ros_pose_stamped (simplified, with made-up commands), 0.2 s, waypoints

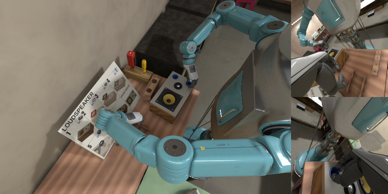R 287 -186 936, 1 -1 -100, -58 82 -2, 19, tips 18 30 123, 21 63 125, 4 64 125. L 500 201 1003, 0 0 -100, 63 78 0, 5, tips 17 -33 107, 18 -61 108, 6 -44 74. Base. Camera 378 436 1734, 15 -48 -87, -95 -30 0
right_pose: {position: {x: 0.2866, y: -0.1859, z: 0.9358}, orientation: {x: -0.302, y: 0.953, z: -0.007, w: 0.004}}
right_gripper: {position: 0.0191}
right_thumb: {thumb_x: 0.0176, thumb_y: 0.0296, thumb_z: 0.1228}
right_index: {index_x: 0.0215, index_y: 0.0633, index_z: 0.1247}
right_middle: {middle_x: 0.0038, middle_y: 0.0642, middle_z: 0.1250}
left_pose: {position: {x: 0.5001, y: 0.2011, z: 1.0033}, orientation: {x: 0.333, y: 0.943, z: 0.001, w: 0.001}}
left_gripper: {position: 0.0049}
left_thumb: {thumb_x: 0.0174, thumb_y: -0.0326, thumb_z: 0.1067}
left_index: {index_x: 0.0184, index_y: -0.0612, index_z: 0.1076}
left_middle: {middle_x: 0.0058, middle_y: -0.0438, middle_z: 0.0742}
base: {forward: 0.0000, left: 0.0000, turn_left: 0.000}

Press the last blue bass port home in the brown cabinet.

right_pose: {position: {x: 0.2832, y: -0.1873, z: 0.9268}, orientation: {x: -0.304, y: 0.953, z: 0.005, w: 0.000}}
right_gripper: {position: 0.0041}
right_thumb: {thumb_x: 0.0156, thumb_y: 0.0326, thumb_z: 0.1228}
right_index: {index_x: 0.0205, index_y: 0.0623, index_z: 0.1237}
right_middle: {middle_x: 0.0038, middle_y: 0.0642, middle_z: 0.1240}
left_pose: {position: {x: 0.5012, y: 0.2008, z: 1.0035}, orientation: {x: 0.338, y: 0.941, z: -0.001, w: 0.001}}
left_gripper: {position: 0.0042}
left_thumb: {thumb_x: 0.0182, thumb_y: -0.0330, thumb_z: 0.1066}
left_index: {index_x: 0.0183, index_y: -0.0611, index_z: 0.1075}
left_middle: {middle_x: 0.0057, middle_y: -0.0439, middle_z: 0.0743}
base: {forward: -0.0001, left: 0.0002, turn_left: -0.001}
